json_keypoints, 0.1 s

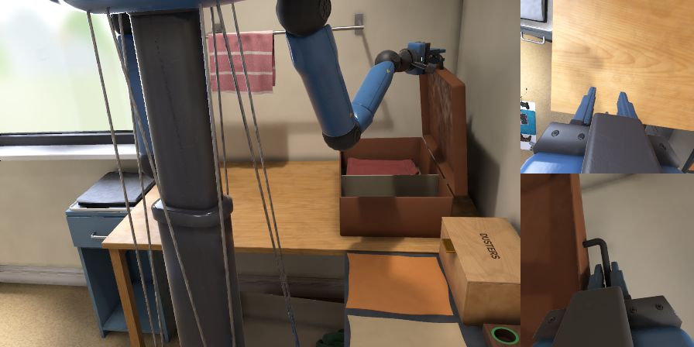R 690 -485 1271, 77 -63 -3, 1 -4 100, 16. L 342 357 982, 20 4 -98, 20 -98 0, 41. Base. Camera -895 -507 1516, 85 37 -38, 37 -93 -8
{"right": {"points": [597.1, -408.9, 1274.3, 689.7, -484.3, 1252.4, 689.9, -485.8, 1288.8]}, "left": {"points": [317.5, 353.0, 1099.6, 348.1, 327.5, 982.4, 335.6, 387.5, 982.1]}, "base": [0.0, 0.0, 0.000]}

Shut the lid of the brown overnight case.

{"right": {"points": [592.1, -386.5, 1273.8, 684.9, -461.7, 1253.1, 685.1, -463.1, 1287.4]}, "left": {"points": [316.8, 353.9, 1099.7, 347.5, 328.3, 982.5, 335.0, 388.2, 982.1]}, "base": [0.1, 0.0, 0.000]}
